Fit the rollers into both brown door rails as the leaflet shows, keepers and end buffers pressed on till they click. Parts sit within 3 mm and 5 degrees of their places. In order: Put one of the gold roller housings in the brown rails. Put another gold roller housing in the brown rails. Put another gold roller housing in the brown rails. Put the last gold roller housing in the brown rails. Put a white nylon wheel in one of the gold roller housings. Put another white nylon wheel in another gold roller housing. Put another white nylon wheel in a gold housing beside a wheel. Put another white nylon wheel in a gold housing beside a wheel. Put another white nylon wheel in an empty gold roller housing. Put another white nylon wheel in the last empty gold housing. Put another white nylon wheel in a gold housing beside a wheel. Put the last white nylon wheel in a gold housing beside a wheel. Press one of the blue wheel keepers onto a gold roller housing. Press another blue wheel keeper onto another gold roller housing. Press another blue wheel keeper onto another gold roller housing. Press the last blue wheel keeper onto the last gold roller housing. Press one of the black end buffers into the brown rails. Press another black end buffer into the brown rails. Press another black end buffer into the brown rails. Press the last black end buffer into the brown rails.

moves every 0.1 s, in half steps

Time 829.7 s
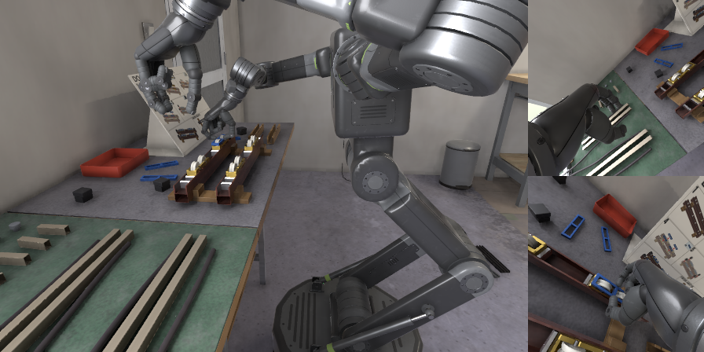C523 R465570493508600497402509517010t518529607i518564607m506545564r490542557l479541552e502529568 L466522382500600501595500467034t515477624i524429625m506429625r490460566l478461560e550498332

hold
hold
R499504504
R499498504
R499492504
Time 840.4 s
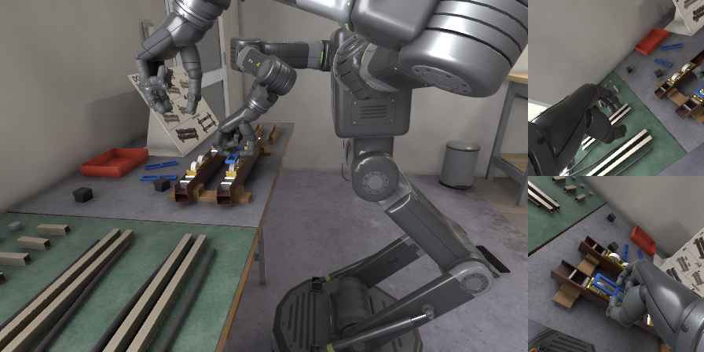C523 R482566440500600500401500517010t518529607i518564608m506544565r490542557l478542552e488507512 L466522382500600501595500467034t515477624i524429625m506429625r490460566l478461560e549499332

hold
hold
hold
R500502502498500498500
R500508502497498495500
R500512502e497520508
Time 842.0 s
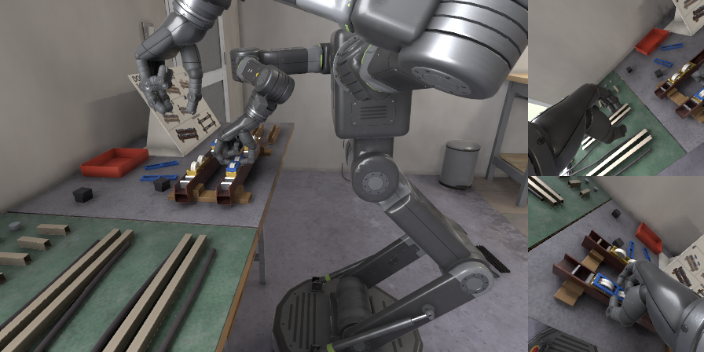C523 R482571440502600499401502515010t518529606i518564607m506544565r490542557l478542552e487515514 L466522382500600501595500467034t515477624i524429625m506429625r490460566l478461560e549499332

R500494502
R500490502
R502486502
Rt500502499i500495497
hold
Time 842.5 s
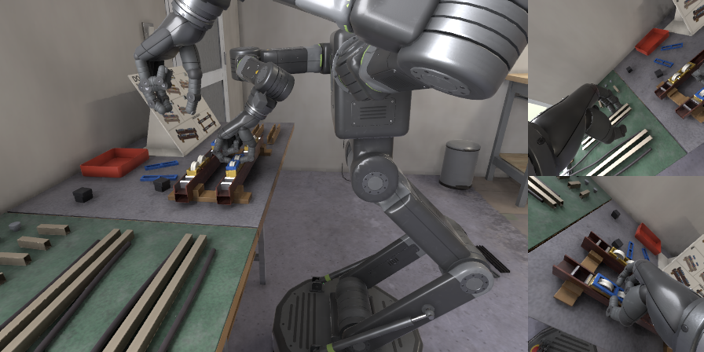C523 R482570440502600499401502515010t518529607i518564608m506544565r490542557l478542552e487514514 L465522382500600501595500467034t515477624i524429625m506429625r490460566l478461560e549499332

R500496502
hold
hold
hold
Lt500502501i499497501m500502499
Lt500511502i498486502m499515490
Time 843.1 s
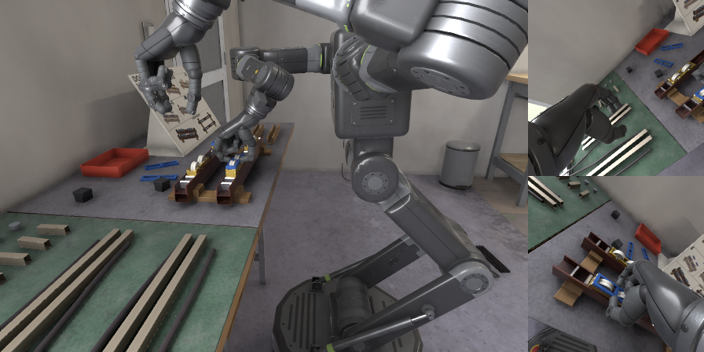C523 R482570440502600499401502515010t518528607i518564608m506544565r490542557l478542552e487514514 L466522382500600501595500467035t515479625i524427626m506430624r490460566l478461560e549499332

Lt500524501i495475501m499526471
Lt500530498i494472498m500523459
Lt500524497i494479496m501512462
Lt500514497i495490497m501501480
Lm500500491
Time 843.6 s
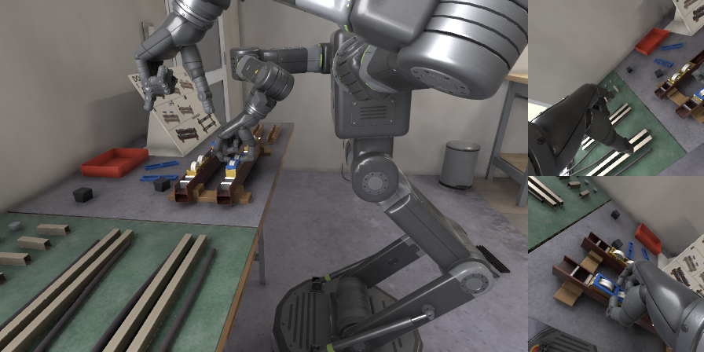C523 R482570440502600499401502515010t518528607i518564608m506544565r490542557l478542552e487514514 L466522382500600501595500467071t515511623i516395624m506456577r490460566l478461560e549499332

hold
L499498504t500494501i500501500
R502502502 L494506513500506500500t500488502i500506502m500500499
R502506502i501496499 L486516528500512500500t500485501i500511502
R500508502t500501499i500498499 L475532551500522500500t500487496i500515499
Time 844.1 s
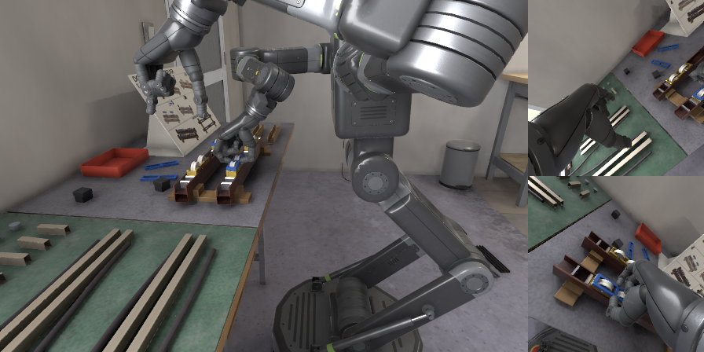C523 R482570440502600499401502515011t518529607i518564608m506544565r490542557l478542552e487514514 L464524385500600501593500462054t515499625i515403626m506456575r490460566l478461560e547501332

R500504502t500499500i500501500 L464546570500532500500t500489491i500512497
L458556583500538500500t501488484i500509491
Rt500498500i500502500 L454560589500540500500t501491486i501510484
Rt500497500i500502500 L453560590500542500500t501489490i501510485
Rt499495500i499505500m500500501 L453562590500542502500t500495496i501510491
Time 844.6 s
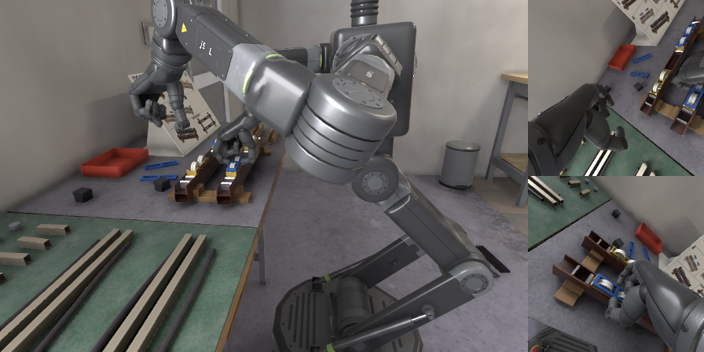C523 R481571440502600499401502515015t518526607i517567608m506544565r490542557l478542552e487515514 L453538404501600501575500434028t516482607i516423608m506456575r490460566l478461560e521522337

Rm500499505r500500502l500498504 L456560589500542502500i500503498
R502496502t499498500m500500506r501497504l500499503 L456560589500542502500t500498500i500504500
R502482502m500500506r500499506l501498505 L455560591500542502500t500498499i500502499m500500499
R502464502t500501499m500500505l501499504 L455560591500542502500t500501500i500501500
R504438513r500501503l501499504 L455560591500542502500t500501500i500502500
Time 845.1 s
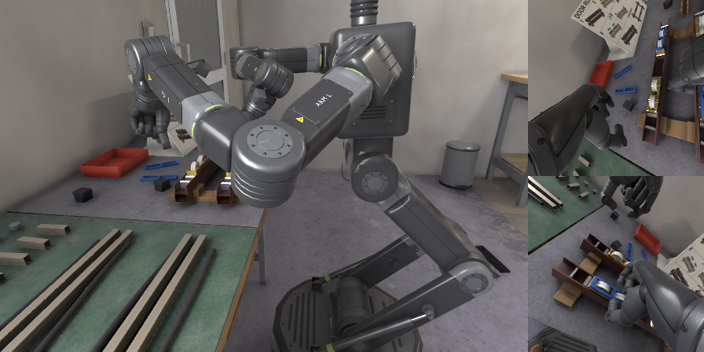C523 R481568440502600499401502515019t517523607i517570608m506544572r490540563l479539557e487513514 L442552424500600500551500414023t516479606i517427607m506456574r490460566l478461560e501537353

R506416529m500500502r500500502l500500502e500430526 L457562591500542500500t501496499i501506498m500500498r500499498l501499498
R508412558500498500500m500500501r500500502e507392551 L458560589500542502500t500498500i500501500m500500501r500499500l501500500
R511422582e513386579 L458560589500542502500t500496499i500503499m500501500r500500499l501500499
R514442601502496500500r500500501e523406596 L456558587500540502500t500501501i499497501m500500501r500500501l500500501e449514590
R515456609e526438605 L458560585500540502500
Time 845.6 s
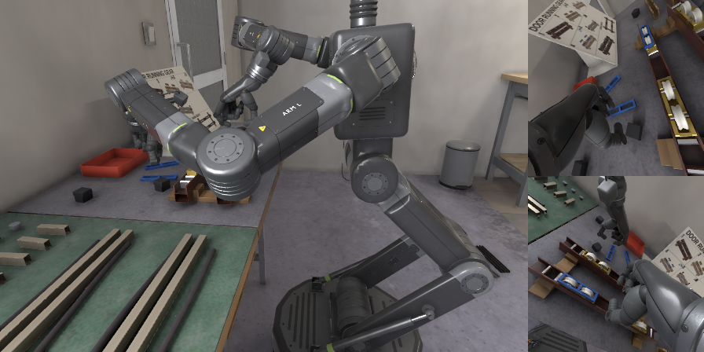C523 R483549457501600499401502513018t517523606i517570608m506543574r490540566l478539559e489493528 L429569447501600500514500401019t516477606i517430607m506456574r490460565l479461559e487545374

R515462615500496500500 L464552572500534502500r500500501
R516472617500496498500 L477554553500524502500
R516470617502496500500 L486538528500512502500
R517472613502496500500 L497528510
R516474615502496500500e569500629 L502514500
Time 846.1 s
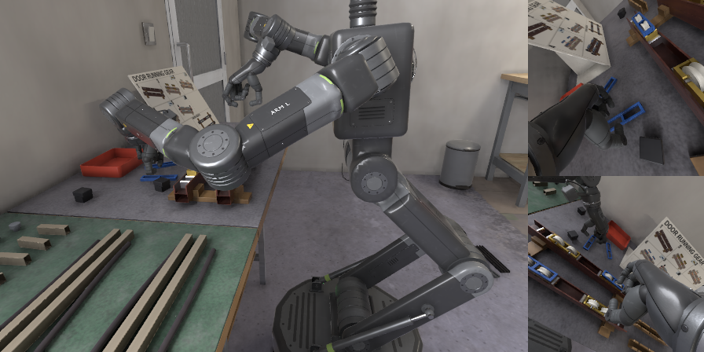C523 R486542485501600499400501510018t517523606i517570608m506543574r490540566l478539559e499488558 L425580456500600500499500400021t517478607i517428607m506456574r490460566l479461560e481547388

R516474615500496500500
R516472615500496500500 L502498500
R514474617502496500500 L502500500500500500500
R514474617502496500500 L502498500
R515474615502496500500
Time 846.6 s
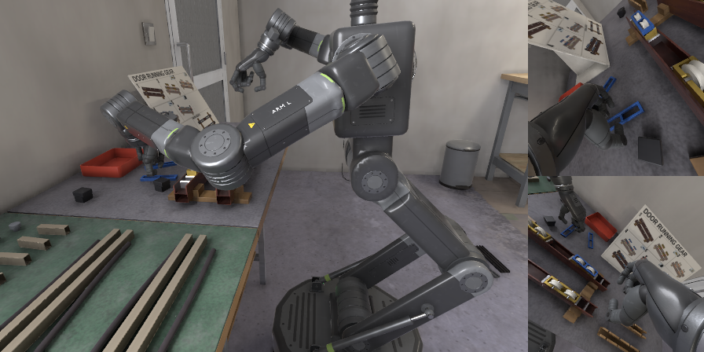C523 R489536514501600499400501506018t517523606i517570608m506543574r490540566l478539559e523492588 L425580456500600500499500400021t517478607i517428607m506456574r490460566l479461560e482547388

R517474613500496500500
R515472613500496500500
R515472615500496500500
R513472613502496500500
R515474615502496500500
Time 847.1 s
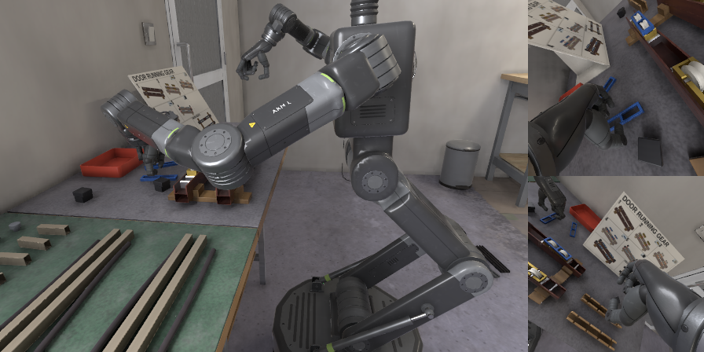C523 R492530539501600499400501503018t517523606i517570608m506543574r490540566l478539559e557503604 L425580456500600500499500400021t517478607i517428607m506456574r490460566l479461560e482547388

R515474613502496500500
R516474615502496500500
R515474611502496500500
R514474607500496500500
R512474603500496500500
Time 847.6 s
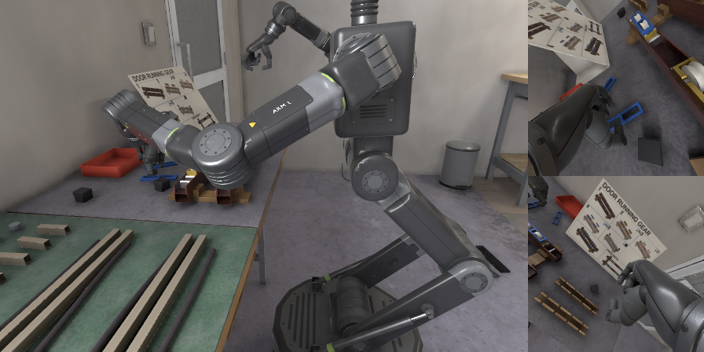C523 R495524570501600499400501499018t517523606i517570608m506543574r490540566l478539559e580510605 L425580456500600500499500400021t517478607i517428607m506456574r490460566l479461560e482547388

R511480582
R509486556502498500500
R504492527
hold
hold
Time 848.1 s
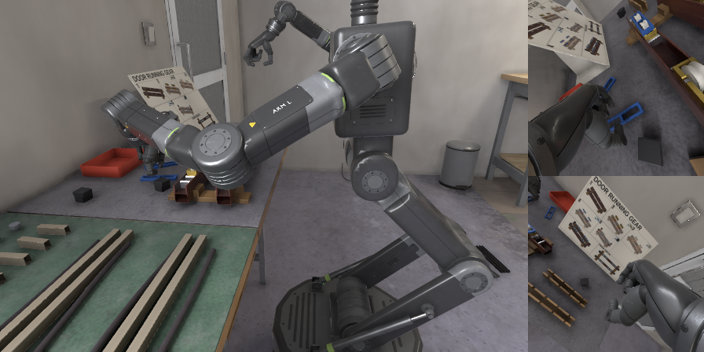C523 R497522580501600500400501498018t517523606i517570608m506543574r490540566l478539559e585511604 L425580456500600500499500400021t517478607i517428607m506456574r490460566l479461560e482547388

hold
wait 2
R501496494 L502498498
R501496492
L503498496
hold
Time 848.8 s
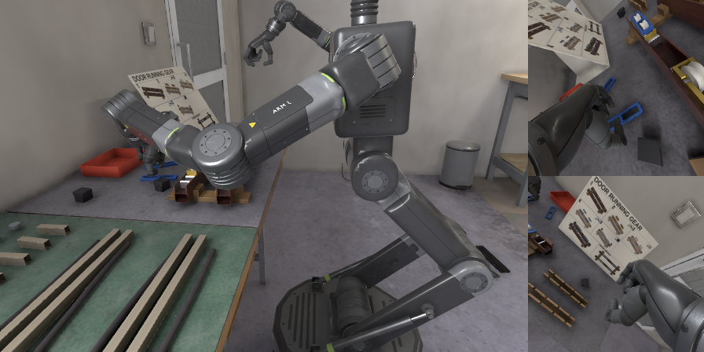C523 R496522580501600500400501498018t517523606i517570608m506543574r490540566l478539559e584511604 L425580456500600500499500400021t517478607i517428607m506456574r490460566l479461560e482547388

hold
hold
L500508498
L498520498
L498528498500502500500
L498526498
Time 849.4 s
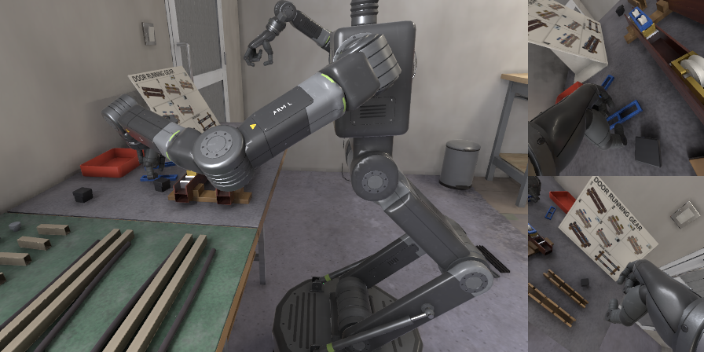C523 R496522580501600500400501498018t517523606i517570608m506543574r490540566l478539559e584511604 L425583456500600500499500400021t517478607i517428607m506456574r490460566l479461560e482548388

L500522498
L500516498
hold
hold
hold
Lt501495500i501504501
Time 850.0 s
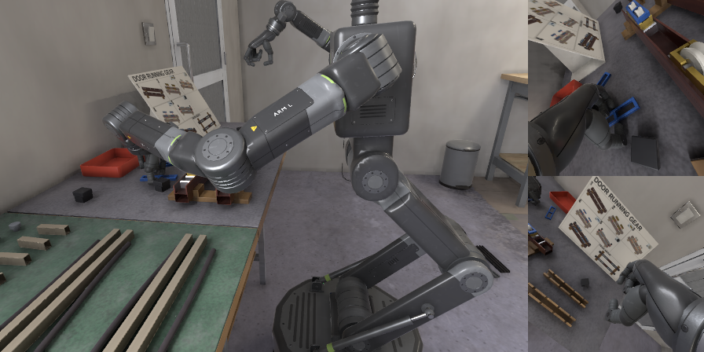C523 R497522580500600500400500498018t517523606i517570608m506543574r490540566l478539559e584511604 L425586456500600500498500400021t517478607i517428607m506456574r490460566l479461560e483550389

hold
hold
Li500505501
Lt500498500
Li500505500
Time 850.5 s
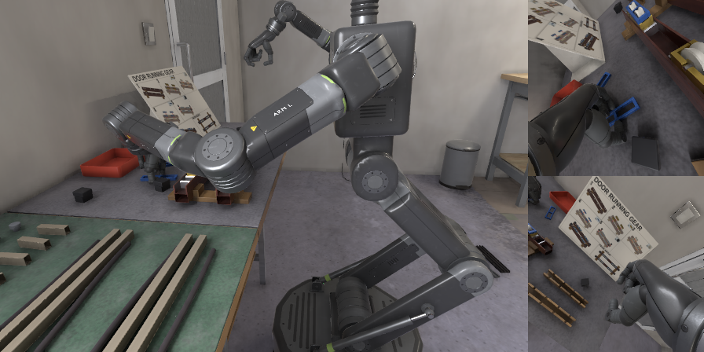C523 R497522580500600500400500498018t517523606i517570608m506543574r490540566l478539559e584511604 L425586456500600500498500400013t518473607i518434608m506456574r490460566l479461560e483550389

Lt500497500i500505500
Lt500501500i500501500
Lt500498499i500502499m500500498r500500498l500500498
Li500503499m500500497r500500497l501500497
L501500496t500496499m500500497
L501496496i500504499m500500497r500500497l501499497
L500492498t500497499m500500497r500500497
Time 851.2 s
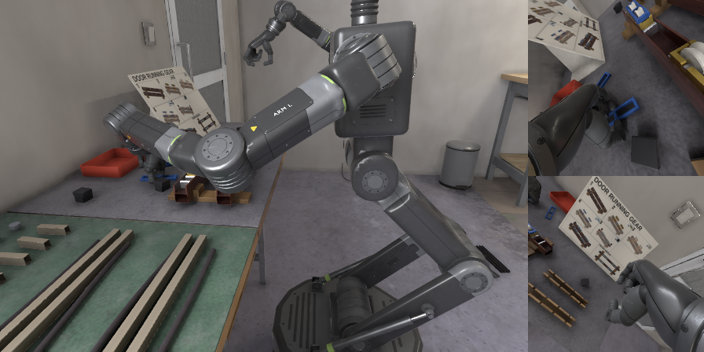C523 R497522580500600500400500498018t517523606i517570608m506543574r490540566l478539559e584511604 L425586456500600500498500400011t517472606i518436607m506456570r490460563l479461557e483550389

L500488498i501505499m500500497l500500498
L502478500502498500500m500500497r500500497l500500498
L507468505502496500500
L516454518500488500500m500500497r500499498l500499498
L527444536500476500500
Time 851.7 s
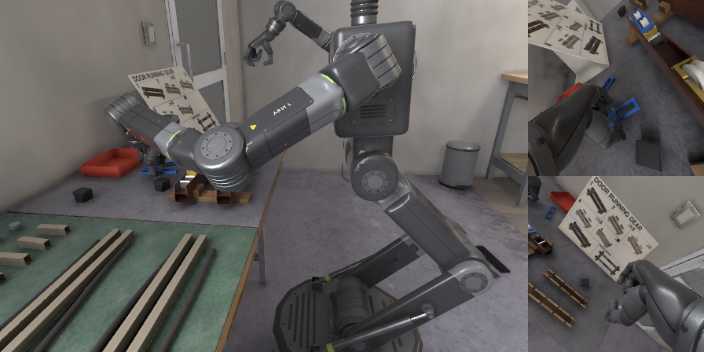C523 R496522580501600500400501498018t517523606i517570608m506543574r490540566l478539559e584511604 L425582457500600500500500400010t517471607i518436608m506456567r490460559l479460554e482548388

L537438552500466500500
L542438560500462500500m500499499r500499499l500499499
L546438563500462500500
L546438563502462500500
L545440557502460498500
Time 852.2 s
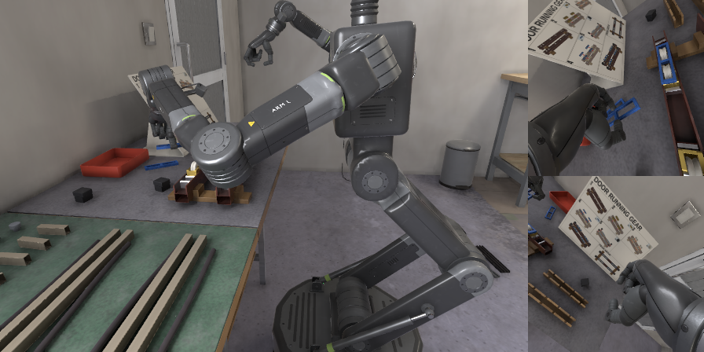C523 R497522580501600500400501498018t517523606i517570608m506543574r490540566l478539559e584511604 L435566472499600500531500405011t517471607i518436608m506455564r490458558l478458552e481547389

L542444548500460498500
L538454529500460500500
L536468505500460500500e494488501
L533482480500460500500
L529490464500460498500
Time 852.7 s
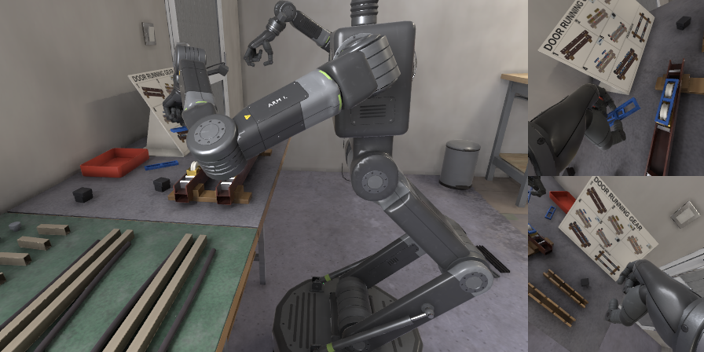C523 R497522580501600500400501498018t517523606i517570608m506543574r490540566l478539559e584511604 L445557478500600500561500421011t517471607i518436608m506455564r490458558l478458552e479544392

L527496451500460498500
L524502443500460500500
L523506435500460500500
L522508428500460500500
L522510424500460498500
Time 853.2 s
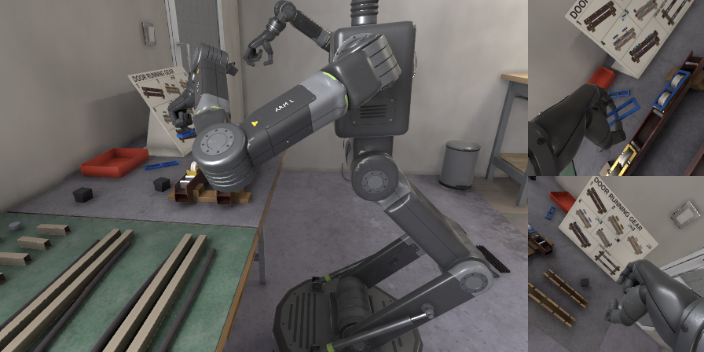C523 R497522580500600500400500498018t517523606i517570608m506543574r490540566l478539559e584511604 L451557464500600501584501446011t517471607i518436608m506455564r490458558l478458552e484546382

L522512424500460498500
L520512426498462500500
L520512426498462500500
L517516436498466500500
L515522450500474498500
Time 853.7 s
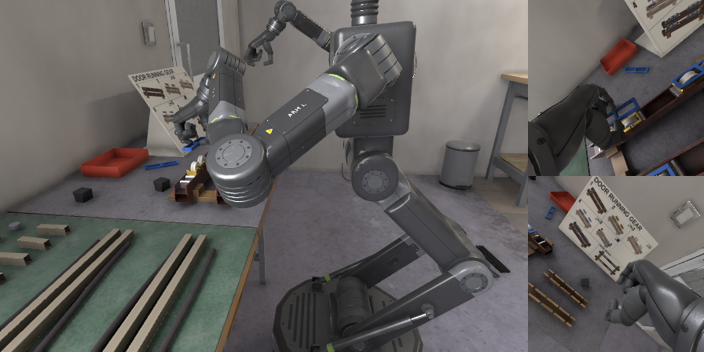C523 R497522580500600500400500498018t517523606i517570608m506543574r490540566l478539559e584511604 L456561446500600500597501476011t517471607i518436608m506455564r490458558l478458552e491548371

L508526469500486500500
L504524484500494500500
L501518496498498500500
hold
hold
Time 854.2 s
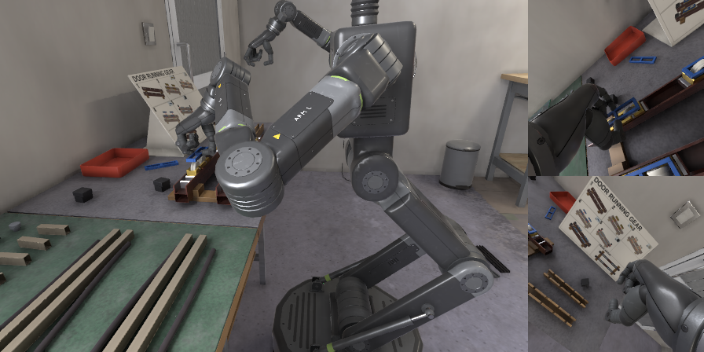C523 R497522580500600500400500498018t517523606i517570608m506543574r490540566l478539559e584511604 L457565443500600500599500483011t517471607i518436608m506455564r490458558l478458552e495550368

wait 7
L498500498
hold
hold
hold
L499502496502498498500
L497506494
L497506495
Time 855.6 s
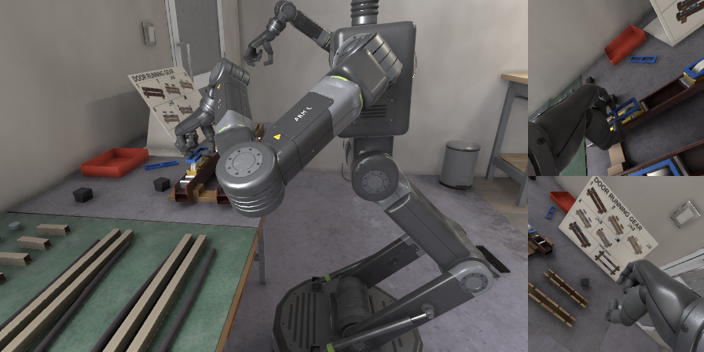C523 R497522580500600500400500498018t517523606i517570608m506543574r490540566l478539559e584511604 L457566442500600501599500484011t517471607i518436608m506455564r490458558l478458552e495550367

L498506498
L500510498
L500514498
L500514498
L498514498
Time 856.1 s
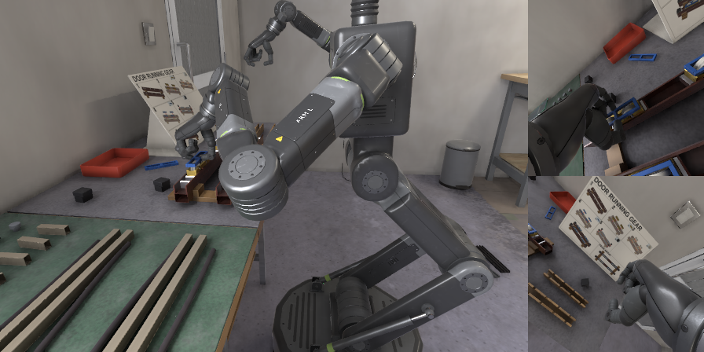C523 R497522580500600500400500498018t517523606i517570608m506543574r490540566l478539559e584511604 L457569442500600501599500484011t517471607i518436608m506455564r490458558l478458552e496551367

L498514498
L500514498
L500510498
L500508498
L500508498
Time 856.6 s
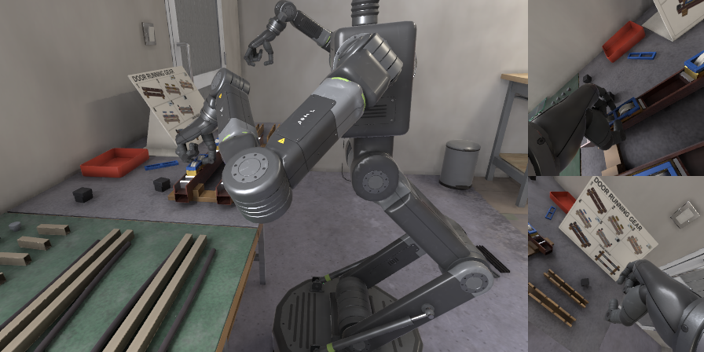C523 R497522580500600500400500498018t517523606i517570608m506543574r490540566l478539559e584511604 L457571442500600501599500484011t518471606i518436608m506455564r490458558l478458552e497552366

hold
L498502498
L498498498
L498494498
L500490498
L500490498
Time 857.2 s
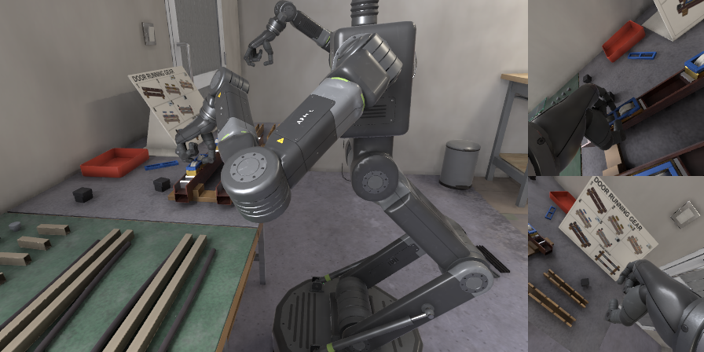C523 R497522580500600500400500498018t517523606i517570608m506543574r490540566l478539559e584511604 L457570442501600501599499484011t518471607i518436608m506455564r490458558l478458552e497552366

hold
hold
hold
Lt501497499i501505497
hold
hold
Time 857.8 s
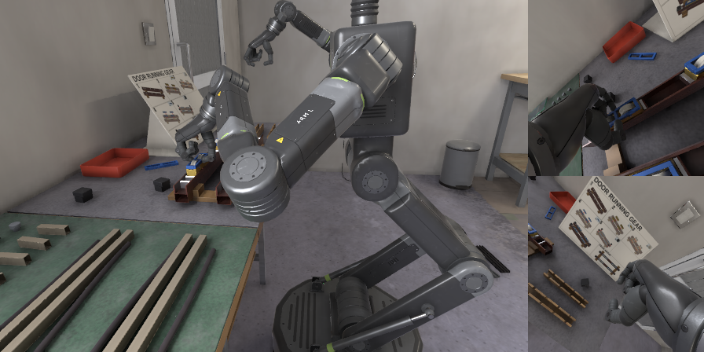C523 R497522580500600500400500498018t517523606i517570608m506543574r490540566l478539559e584511604 L457570442501600501599500484011t518472607i518436608m506455564r490458558l478458552e497552366

hold
L500502498
L500506498t500498499i500504498
L500506498t500499500i500501500
Lt500501500i500499500
